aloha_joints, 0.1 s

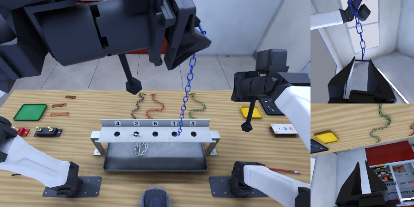R joints -3 -31 122 44 88 -2, 328 -310 981, 70 0 -71, 0 100 -1, 17. L joints 82 -11 67 32 101 -22, 162 -67 1319, 33 -94 4, 87 32 37, 39. Head 0 50. Camera -83 0 1441, 64 0 -76, 0 -100 0
[1.431, -0.195, 1.175, 0.551, 1.771, -0.386, 0.52, -0.048, -0.547, 2.136, 0.776, 1.541, -0.043, 0.23, 0.001, 0.871]

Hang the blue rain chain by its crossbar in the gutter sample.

[1.412, -0.225, 1.241, 0.485, 1.740, -0.390, 0.46, -0.048, -0.547, 2.137, 0.770, 1.542, -0.047, 0.23, 0.001, 0.871]
